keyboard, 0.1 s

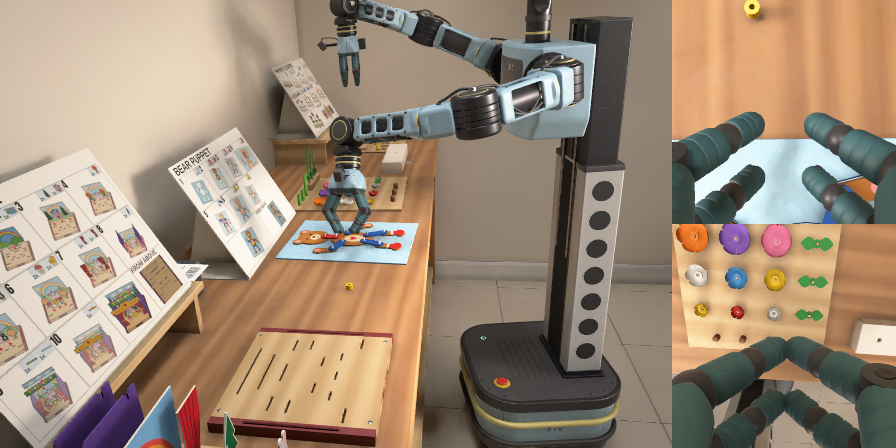R 32 218 1738, 3 100 0, 10 0 99, 0, tips 19 -5 130, 19 8 130, -19 7 130, -19 -6 130. L -8 475 1183, -8 92 -39, -96 3 26, 22, tips 19 19 131, 19 -19 131, -19 -20 131, -19 19 131. Base. Camera 1343, -3 37 93, 100 7 0

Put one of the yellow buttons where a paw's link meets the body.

L> f2 s21 k7 q1 j2 middle 0 1 0
